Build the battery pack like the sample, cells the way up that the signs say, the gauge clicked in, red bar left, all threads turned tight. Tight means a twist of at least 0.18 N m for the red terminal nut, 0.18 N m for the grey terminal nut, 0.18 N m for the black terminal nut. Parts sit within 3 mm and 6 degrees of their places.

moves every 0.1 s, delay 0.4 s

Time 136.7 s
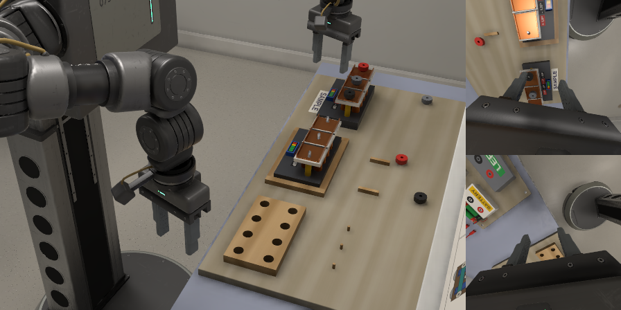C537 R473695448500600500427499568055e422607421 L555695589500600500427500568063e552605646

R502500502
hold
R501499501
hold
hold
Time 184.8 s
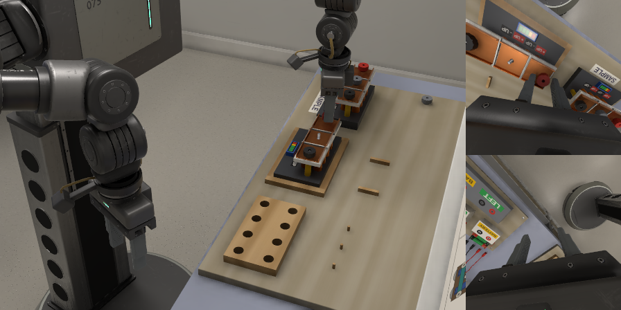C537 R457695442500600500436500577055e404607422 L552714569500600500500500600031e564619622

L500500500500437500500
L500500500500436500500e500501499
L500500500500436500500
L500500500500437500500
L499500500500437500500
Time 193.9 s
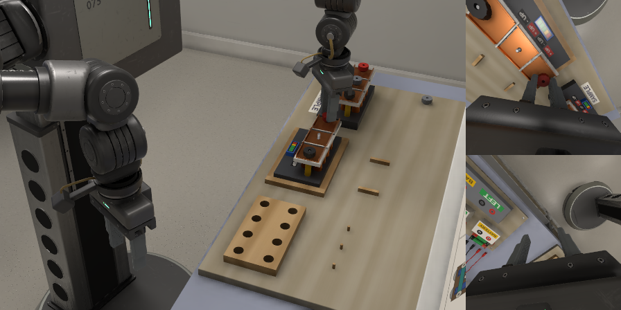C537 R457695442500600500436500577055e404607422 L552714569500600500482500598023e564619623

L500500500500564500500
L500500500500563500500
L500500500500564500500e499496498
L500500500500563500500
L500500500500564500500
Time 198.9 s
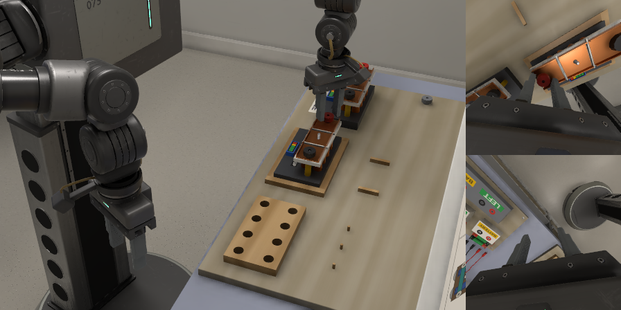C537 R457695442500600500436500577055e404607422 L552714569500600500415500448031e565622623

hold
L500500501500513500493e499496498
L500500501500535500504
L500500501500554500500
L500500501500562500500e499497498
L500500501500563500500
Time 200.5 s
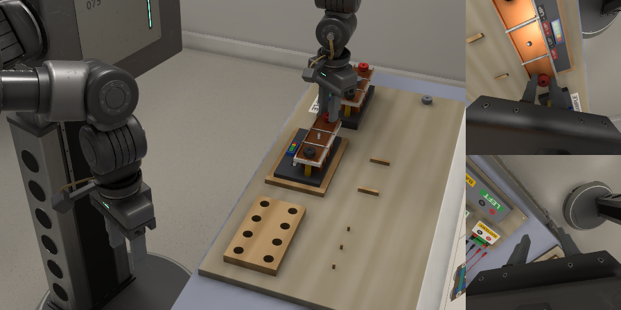C537 R457695442500600500436500577055e404607422 L552714569500600500452500588023e565620623

L500500500499563500500
L500500500499563500500e499497500
L500500500500563500500
L500500500500564500500
L500500500500563501500e499497499
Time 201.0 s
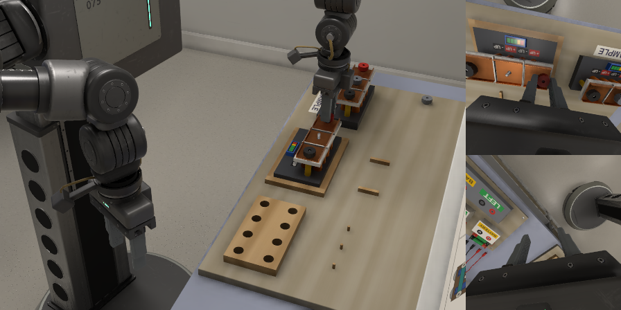C537 R457695442500600500436500577055e404607422 L552715569500600501553499585023e564618622

L500500500500563501500
L500500500500563501500
L500500500500563500500e499497498
L500500500500563500500
L500500500500563500500
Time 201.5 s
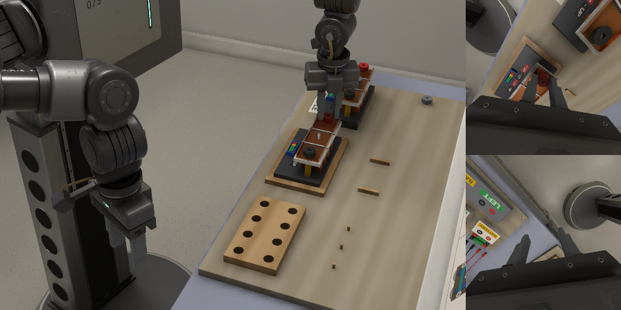C537 R457695442500600500436500577055e404607422 L552715569500600500600500495023e564617621

L499500500500563500500e499496497
L499500500500551500500
L499500500500529500500
hold
hold
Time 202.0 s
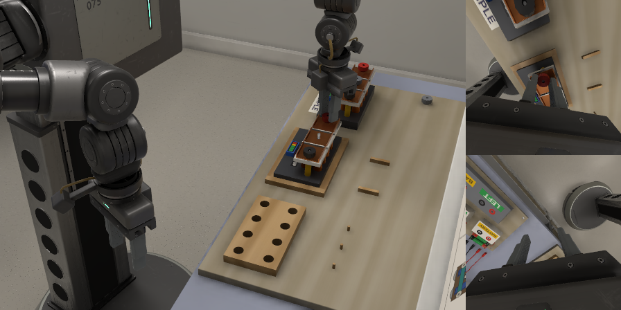C537 R457695442500600500436499577055e404607422 L552715569500600500546500411023e564616621

hold
L499500500501499500510
L499500500501499500508
hold
hold
L500500500500487500500
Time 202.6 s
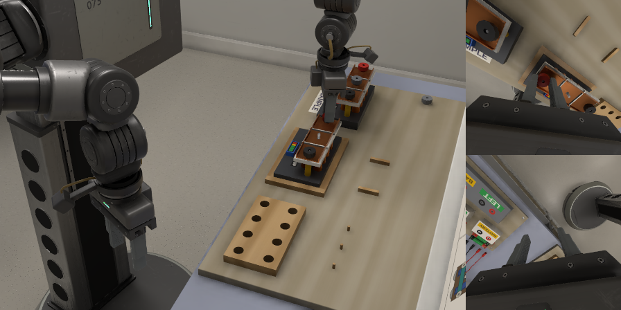C537 R457695442500600500436499577055e404607422 L552715569500600500500500400023e563615621

L501500500500465500500
L501500500500445500500
L500500500500437500500e501503502
L500499500500436500500
L500499500500437500500e500501501
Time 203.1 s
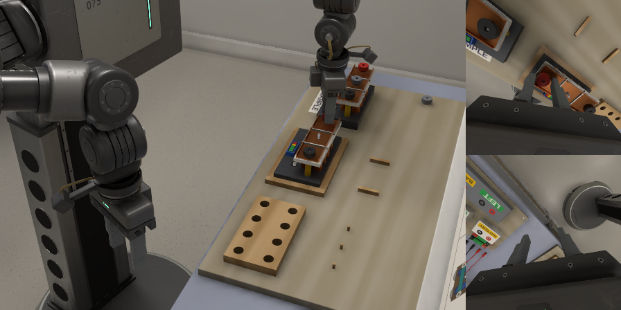C537 R457695442500600500436500577055e404607422 L552715569500600500505500400031e564615620

L500500501500436500500
L500500501500436500500
L500500501500435500500e500502501
L500500500500436499500
L500500500500436499500
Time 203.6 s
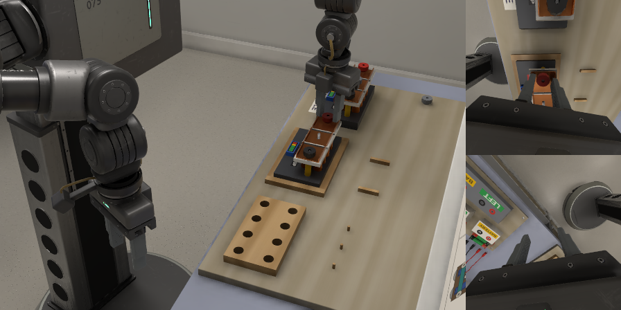C537 R457695442500600500436500577055e404607422 L552714569500600500586500450031e564616621

L499500499500437500500
L500500500500435500500e500501500
L500500500500435500500
L500500500500436500500
L500500500500436500500
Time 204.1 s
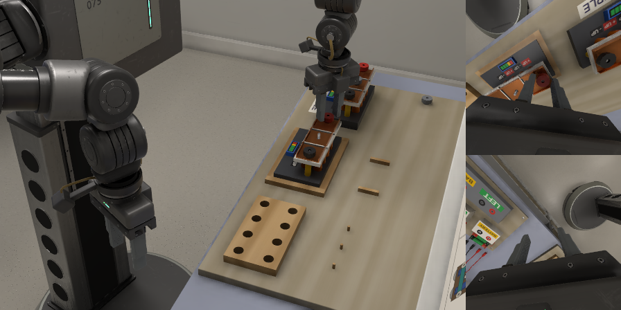C537 R457695442500600500436500577055e404607422 L552715569500600500586500551031e564618622

L500500500500436500500e500501500
L500500500500436500500
L500499500500437500500
L499500501501437500500
L500500501501436500500e500500498
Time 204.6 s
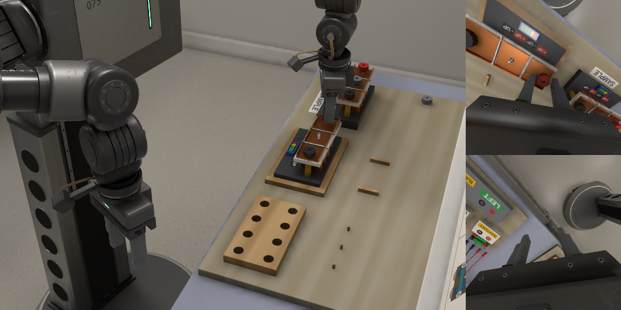C537 R457695442500600500436500577055e404607422 L552715569500600500495500600031e564620623

L500500500500435500500
L500499499500449500487
L499500500500472500500
L499500500500491500500
hold
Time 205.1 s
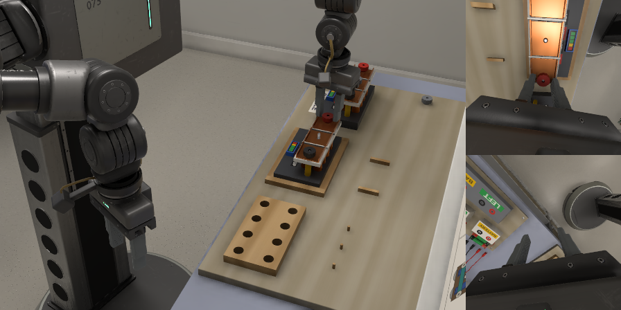C537 R457695442500600500436500577055e404607422 L552715569500600500410500544031e565621623

L500500500
hold
L500500500500512500493
L500500500500533500504
L500500500500551500500e500497500
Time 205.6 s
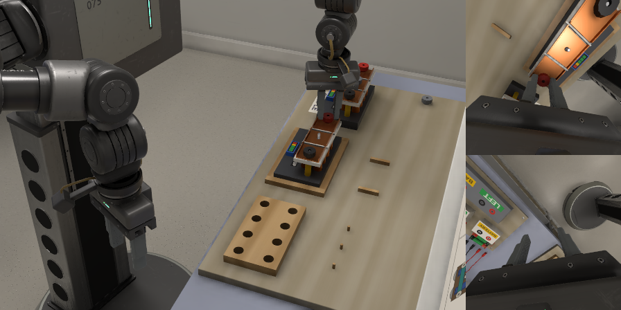C537 R457695442500600500436500577055e404607422 L552715569500600500400500499023e565621623

L500500500500559500500
L500500500500560500500
L500500500500560500500e500496500
L500500500500559500500
L500500500500560500500
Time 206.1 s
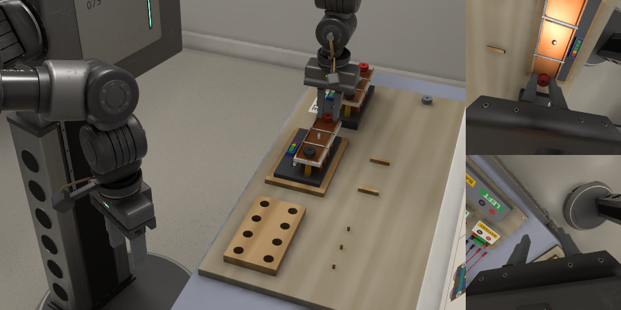C537 R457695442500600500436500577055e404607422 L552715569500600500410500544023e565621623

L500500500500560500500e500497501
L500500500500560500500
L500500500500560500500
L500500500500559500500e499496499
L500500500500560500500
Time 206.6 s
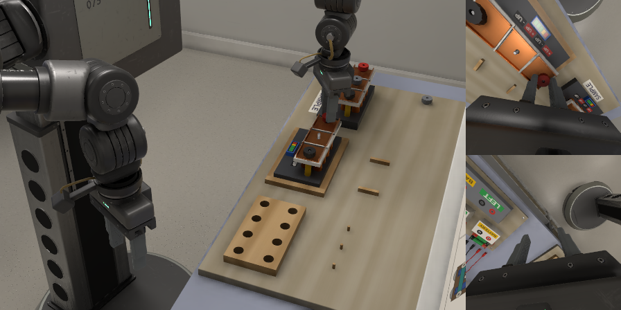C537 R457695442500600500436500577055e404607422 L552715569500600500488500599023e564620622

L500500500500560500500
L500500500500560501500e500498500
L500500500500560501500
L500500500500559500500
L500500500500559500500e499496499
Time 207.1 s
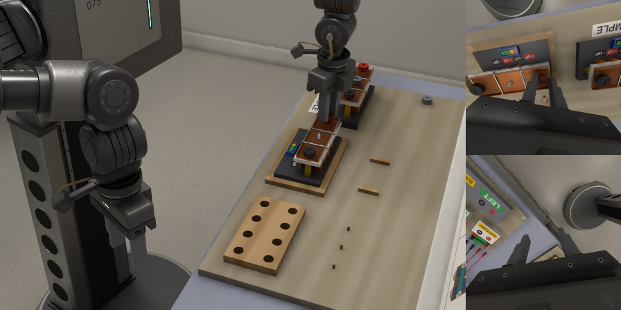C537 R457695442500600500436499577055e404607422 L552715569500600500577500564023e564618622

L500500500500555500500
L500500500500548500500
L500500500500534500500
L500500500500518500500
hold
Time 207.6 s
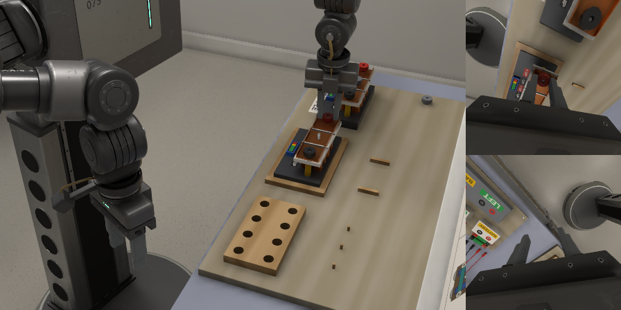C537 R457695442500600500436500577055e404607422 L552715569500600500596500471023e564617621

hold
hold
L500500500500501500510
L500500500500501500506
hold
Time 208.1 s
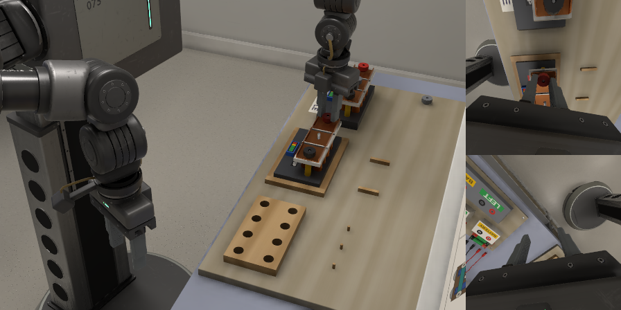C537 R457695442500600500436500577055e404607422 L552715569500600500578500437023e564617621

hold
L500494501
L501484501500499500500
L508481505500493500509
L519488513500483500500e496492519
L534498524500470500500
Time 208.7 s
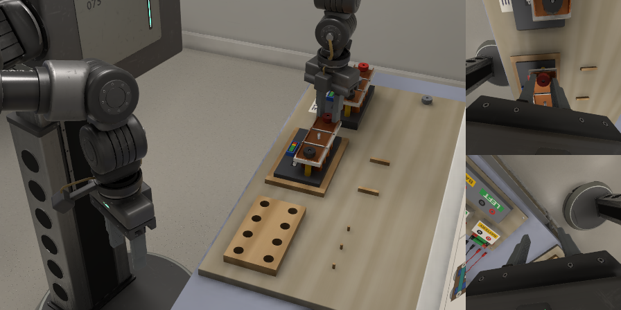C537 R457695442500600500436500577055e404607422 L552715569500600500577500437029e564617621

L549505533500459500500
L558509539500451500500
L561510542500448500500
L561510542500447500500e496512524
L561509542501447500500
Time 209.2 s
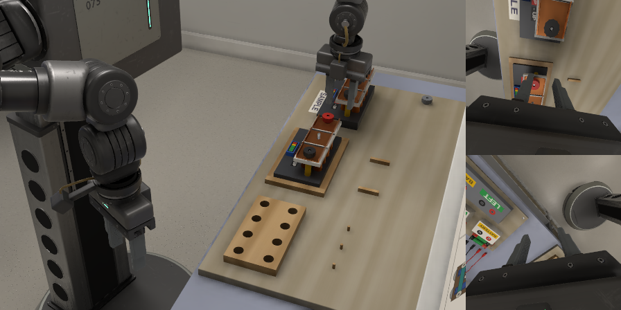C537 R457695442500600500436500577055e404607422 L561709575500600500592500460038e562614628

L562509542501447499500
L561509541501447499500
L560510541500448499500
L559509539500450499500
L551512534501457499500
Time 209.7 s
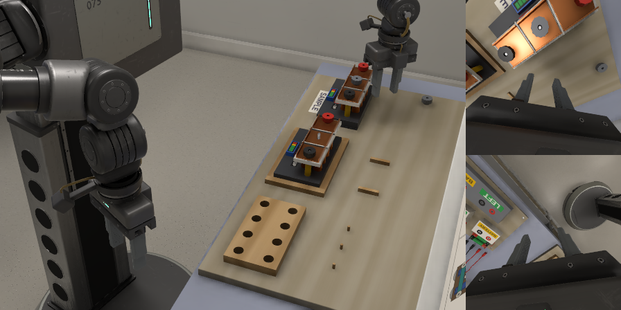C537 R457695442500600500436500577055e404607422 L590714594499600500590501545038e561620642

L538517524501468499500
L523522514501480499500
L511523506
L503518501
L500509499500500499500
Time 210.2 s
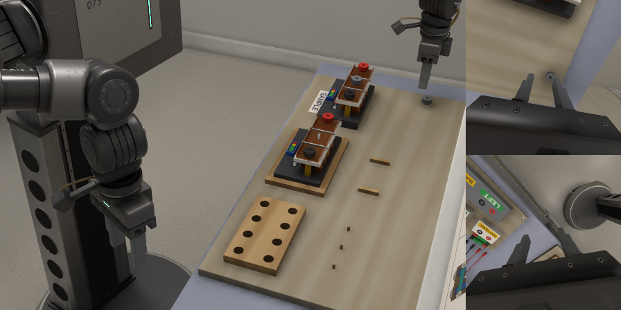C537 R457695442500600500436500577055e404607422 L617719613499600500530501595038e564629636

hold
L500500500
hold
L500501500
L499506500500499500500
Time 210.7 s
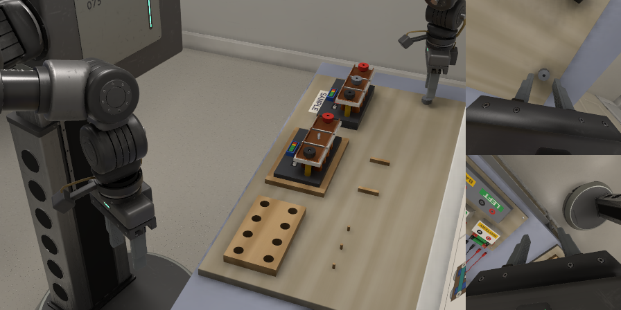C537 R457695442500600500436500577055e404607422 L622727615500600500517500598038e565636630

L498512500500498500500
L498514500
L499511501500499500480
L499507500
L500503500
hold
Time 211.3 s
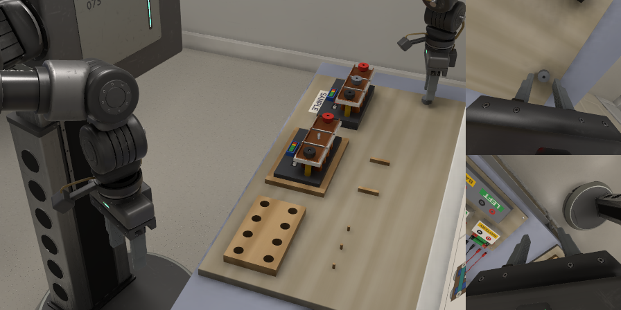C537 R457695442500600500436500577055e404607422 L621729615500600500516500599038e565638630

hold
hold
L500501500500500500490
hold
hold
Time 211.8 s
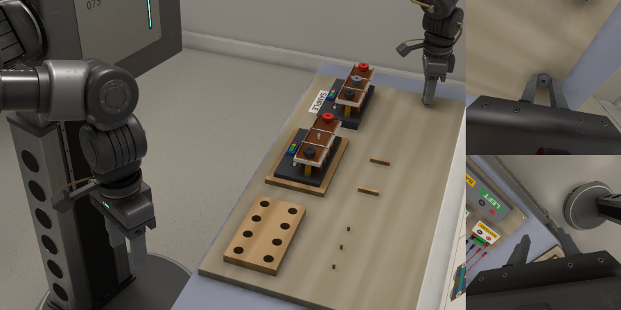C537 R457695442500600500436500577055e404607422 L621732615500600500516500599025e565640630

L494490495500495500500
L486480488500488500500
L471475475500475500500
L456477465500464500500
L448479457500456500500
L446481454500454500500e497486508
L446482453500453501500e500478495
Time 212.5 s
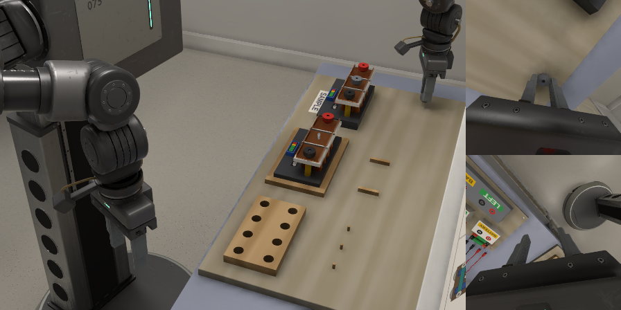C537 R458695442499600500436499577055e404607422 L618728612500600500505500600025e565637633

L444483453499453501500e501476489
L443483454499452501500e502478483
L444482454499453501500e503480476
L444482454500453502500e504479467
L444483453500453502500e504481461
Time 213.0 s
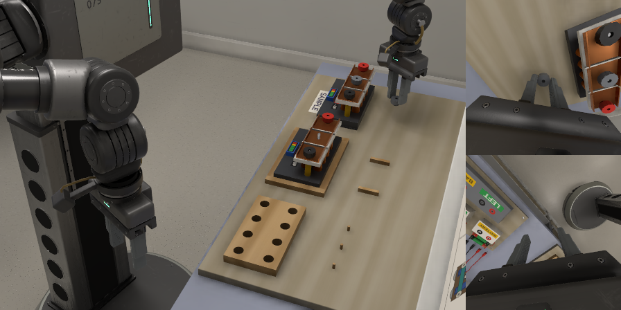C537 R458695442500600500436500577055e404607422 L593718592501600500437500578025e563630641

L444483453500453501500e502477455
L445484454500453501500e500478451
L449487458500457501500e498482451
L456492464500463501500
L471502476500475501500
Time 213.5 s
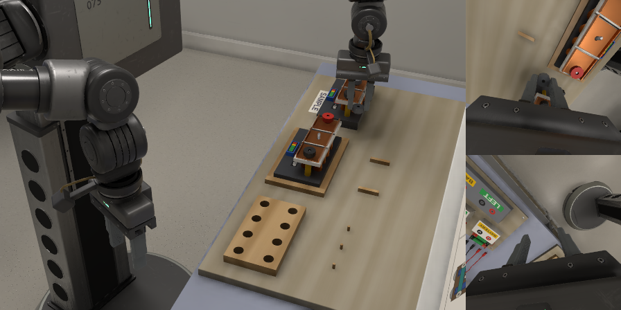C537 R458695442500600500436500577055e404607422 L566710570501600500401501510025e564620629

L484509487500486501500
L495511496
L499508499
L500506500
L499505500
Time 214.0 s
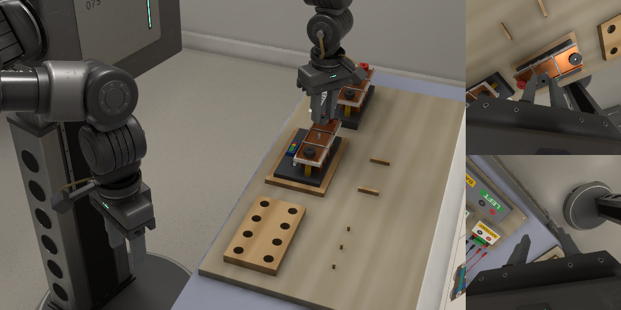C537 R457695442500600500436500577055e404607422 L546706553500600501412501453025e563613607

hold
hold
hold
L500502500
L500503500
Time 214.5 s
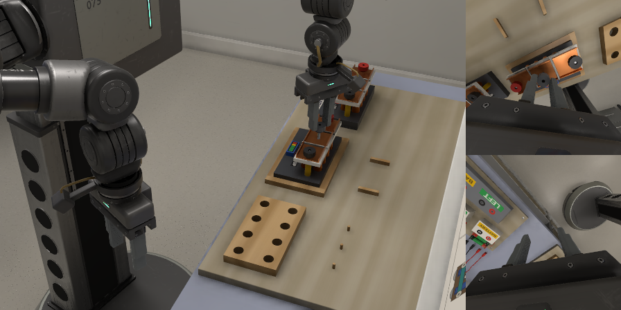C537 R457695442500600500436500577055e404607422 L545710553500600500413500451025e564616605

L500505500
L500506500
L500508500
L500508500500504500500
L500506500500525500500
L500503500499548500500e499498499
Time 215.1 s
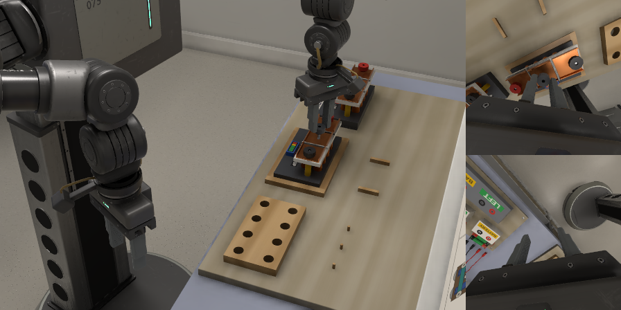C537 R457695442500600500436500577055e404607422 L545711553500600500413500451025e564617605

L500502500499563500500
L500502500500566500500
L500502500500567500500e499496498
L500502500500568500500
L500502500500567500500
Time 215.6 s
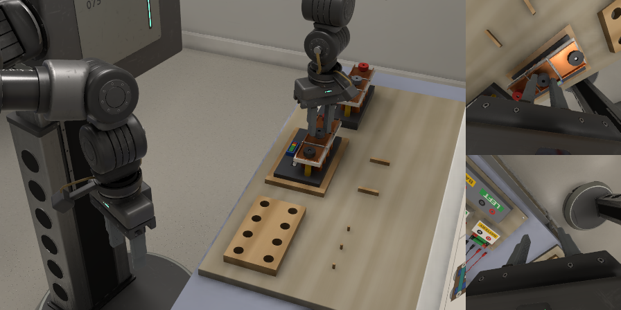C537 R457695442500600500436500577055e404607422 L545714553500600500402500479025e564619604

L500502500500567500500e499496498
L500502500500568500500
L500502500500568500500
L500502500500567500500e498496496
L500502500500568500500
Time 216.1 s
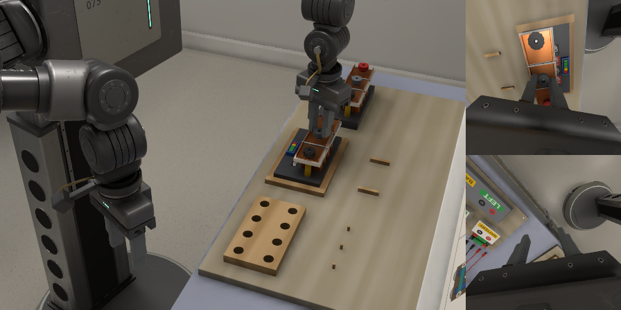C537 R457695442500600500436500577055e404607422 L545714553500600500437500578025e563617604

L500502500500568500500
L500502500500567500500e498496497
L500502500500567500500
L500502500500568500500
L500502500500568500500e498495496
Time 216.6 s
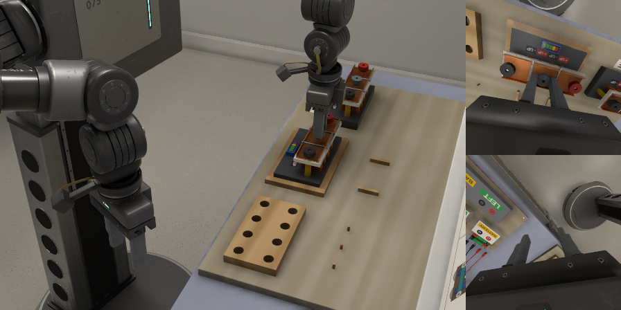C537 R457695442500600500436500577055e404607422 L545714553500600500543500590025e563614603

L500502500500567500500
L500502500500567500500e500501499
L500502500500567500500e502507502
L500502500500567500500
L500502500500567500500
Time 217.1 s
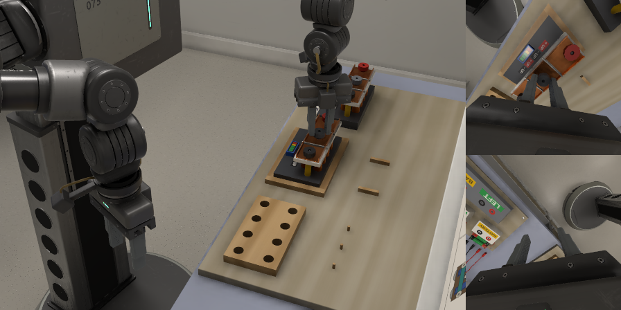C537 R457695442500600500436500577055e404607422 L545714553500600500600500501025e562612602

L500502500500567500500
L500502500500564500500e498496496
L500502500500543500500
hold
hold
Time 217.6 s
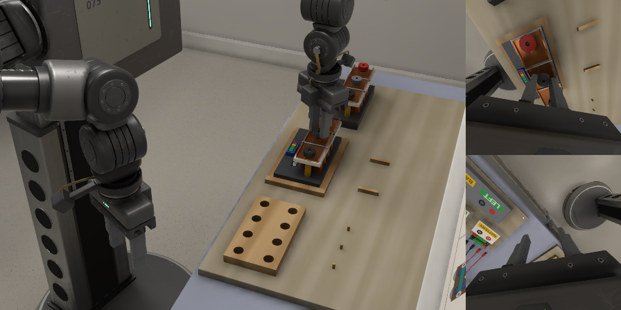C537 R457695442500600500436500577055e404607422 L545714553500600500546500411025e562612602

hold
L500502500500501500510
L500502500500500500506
L500502500500500500500
hold
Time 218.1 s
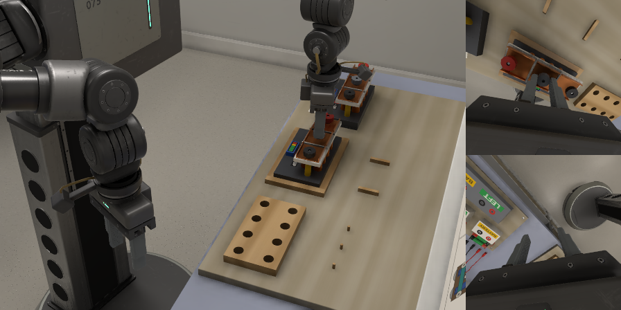C537 R457695442500600500436500577055e404607422 L545714553500600500487500401025e562611601

L500499500500496500500
L500499500500477500500
L500498500500455500500
L500499500500441500500
L500500500500437500500e501503501
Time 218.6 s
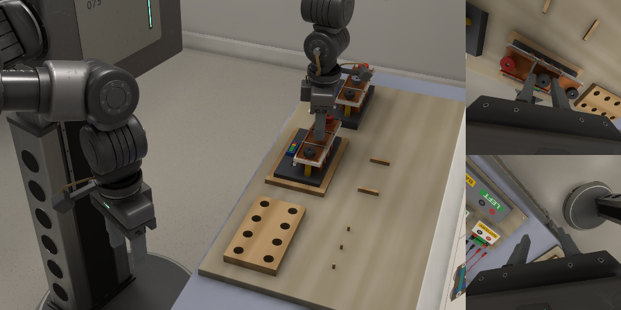C537 R457695442500600500436499577055e404607422 L545715553500600500487500401031e562611601

L500500500500436500500
L500500500500436500500
L500500500500436500500
L500500500500437500500e501504501
L500500501500437500500
